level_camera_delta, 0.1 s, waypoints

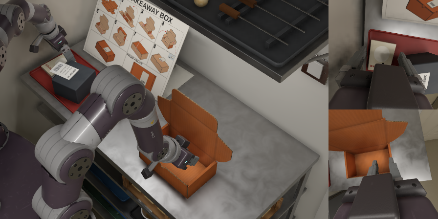R 68 1151 834, 44 79 43, 70 -1 -71, 33. L -387 1251 1389, 19 96 19, 68 1 -74, 94. Base. Camera 1311, 0 75 66, 100 0 0

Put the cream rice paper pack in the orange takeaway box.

R499500500500501500500 L500528500501501500500 B500500500
